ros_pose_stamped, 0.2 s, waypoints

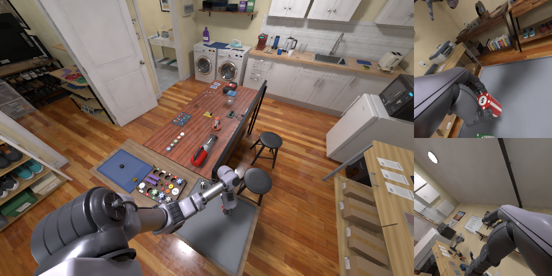R 318 -251 429, 88 0 -47, 47 0 88, 96, tips 15 -12 123, 26 105 124, 5 106 125, -16 106 122, -40 102 103. L 410 215 145, 0 0 -100, 33 94 0, 32, tips 15 -24 124, 23 -71 125, 5 -70 125, -12 -41 58, -27 -39 53. Base. Head 59 48. Camera 200 67 998, 34 57 -75, 86 -51 0
right_pose: {position: {x: 0.3178, y: -0.2509, z: 0.4291}, orientation: {x: 0.607, y: 0.607, z: 0.363, w: 0.363}}
right_gripper: {position: 0.0960}
right_thumb: {thumb_x: 0.0150, thumb_y: -0.0121, thumb_z: 0.1231}
right_index: {index_x: 0.0259, index_y: 0.1054, index_z: 0.1244}
right_middle: {middle_x: 0.0050, middle_y: 0.1064, middle_z: 0.1253}
right_ring: {ring_x: -0.0161, ring_y: 0.1062, ring_z: 0.1217}
right_little: {little_x: -0.0397, little_y: 0.1020, little_z: 0.1032}
left_pose: {position: {x: 0.4101, y: 0.2150, z: 0.1452}, orientation: {x: 0.168, y: 0.986, z: 0.002, w: 0.001}}
left_gripper: {position: 0.0320}
left_thumb: {thumb_x: 0.0148, thumb_y: -0.0237, thumb_z: 0.1241}
left_index: {index_x: 0.0227, index_y: -0.0711, index_z: 0.1250}
left_middle: {middle_x: 0.0050, middle_y: -0.0702, middle_z: 0.1247}
left_ring: {ring_x: -0.0116, ring_y: -0.0411, ring_z: 0.0577}
left_little: {little_x: -0.0274, little_y: -0.0385, little_z: 0.0529}
base: {forward: 0.0000, left: 0.0000, turn_left: 0.000}
head: {pan: 1.034, tilt: 0.841}

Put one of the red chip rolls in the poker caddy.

right_pose: {position: {x: 0.3174, y: -0.2503, z: 0.4288}, orientation: {x: 0.608, y: 0.606, z: 0.363, w: 0.363}}
right_thumb: {thumb_x: 0.0150, thumb_y: -0.0120, thumb_z: 0.1231}
right_ring: {ring_x: -0.0161, ring_y: 0.1062, ring_z: 0.1218}
left_pose: {position: {x: 0.3736, y: 0.2691, z: 0.1532}, orientation: {x: 0.159, y: 0.987, z: -0.002, w: -0.001}}
left_gripper: {position: 0.0170}
left_thumb: {thumb_x: 0.0160, thumb_y: -0.0394, thumb_z: 0.1201}
left_index: {index_x: 0.0217, index_y: -0.0634, index_z: 0.1231}
left_middle: {middle_x: 0.0050, middle_y: -0.0624, middle_z: 0.1219}
left_ring: {ring_x: -0.0116, ring_y: -0.0421, ring_z: 0.0557}
left_little: {little_x: -0.0272, little_y: -0.0390, little_z: 0.0516}
head: {pan: 1.031, tilt: 0.841}
